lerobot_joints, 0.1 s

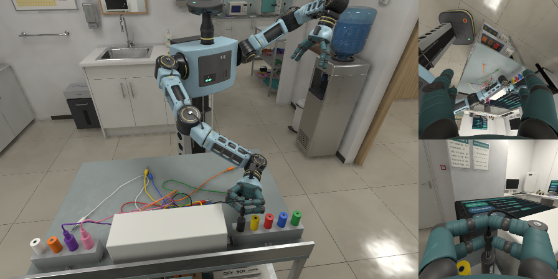R joints 62 16 -84 45 -21 -88 -161, 691 -345 165, 56 -83 2, -83 -56 3, 0, tips 19 -4 106, 19 5 107, -19 11 107, -19 -11 106. L joints 147 52 -124 87 -37 93 31, 452 228 446, -1 -41 -91, 100 -3 0, 112, tips 19 66 131, 19 -66 131, -19 -66 131, -19 66 131. Torso joints 766. Base. Camera 991 -684 734, -66 49 -57, 60 80 -1
{"right_j1.pos": 61.5, "right_j2.pos": 15.8, "right_j3.pos": -83.8, "right_j4.pos": 44.7, "right_j5.pos": -20.6, "right_j6.pos": -87.5, "right_j7.pos": -161.0, "right_grip.pos": 0, "right_thumb_x.pos": 18.6, "right_thumb_y.pos": -4.1, "right_thumb_z.pos": 106.3, "right_index_x.pos": 18.6, "right_index_y.pos": 5.0, "right_index_z.pos": 106.7, "right_middle_x.pos": -18.6, "right_middle_y.pos": 11.2, "right_middle_z.pos": 106.8, "right_ring_x.pos": -18.6, "right_ring_y.pos": -10.9, "right_ring_z.pos": 106.3, "left_j1.pos": 147.0, "left_j2.pos": 51.6, "left_j3.pos": -124.2, "left_j4.pos": 86.8, "left_j5.pos": -37.2, "left_j6.pos": 93.4, "left_j7.pos": 30.9, "left_grip.pos": 100, "left_thumb_x.pos": 18.6, "left_thumb_y.pos": 66.1, "left_thumb_z.pos": 131.0, "left_index_x.pos": 18.6, "left_index_y.pos": -66.1, "left_index_z.pos": 131.0, "left_middle_x.pos": -18.6, "left_middle_y.pos": -66.1, "left_middle_z.pos": 131.0, "left_ring_x.pos": -18.6, "left_ring_y.pos": 66.1, "left_ring_z.pos": 131.0, "t1.pos": 766.2, "forward.pos": 0.0, "left.pos": 0.0, "turn_left.pos": 0.0}

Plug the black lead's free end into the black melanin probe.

{"right_j1.pos": 61.2, "right_j2.pos": 14.8, "right_j3.pos": -84.0, "right_j4.pos": 42.8, "right_j5.pos": -20.7, "right_j6.pos": -86.7, "right_j7.pos": -160.1, "right_grip.pos": 0, "right_thumb_x.pos": 18.6, "right_thumb_y.pos": 9.7, "right_thumb_z.pos": 92.7, "right_index_x.pos": 18.6, "right_index_y.pos": -15.5, "right_index_z.pos": 83.0, "right_middle_x.pos": -18.6, "right_middle_y.pos": -10.8, "right_middle_z.pos": 82.8, "right_ring_x.pos": -18.6, "right_ring_y.pos": 10.9, "right_ring_z.pos": 84.4, "left_j1.pos": 147.0, "left_j2.pos": 51.6, "left_j3.pos": -124.2, "left_j4.pos": 86.8, "left_j5.pos": -37.2, "left_j6.pos": 93.4, "left_j7.pos": 30.9, "left_grip.pos": 100, "left_thumb_x.pos": 18.6, "left_thumb_y.pos": 66.1, "left_thumb_z.pos": 131.0, "left_index_x.pos": 18.6, "left_index_y.pos": -66.1, "left_index_z.pos": 131.0, "left_middle_x.pos": -18.6, "left_middle_y.pos": -66.1, "left_middle_z.pos": 131.0, "left_ring_x.pos": -18.6, "left_ring_y.pos": 66.1, "left_ring_z.pos": 131.0, "t1.pos": 766.2, "forward.pos": 0.0, "left.pos": 0.0, "turn_left.pos": 0.0}
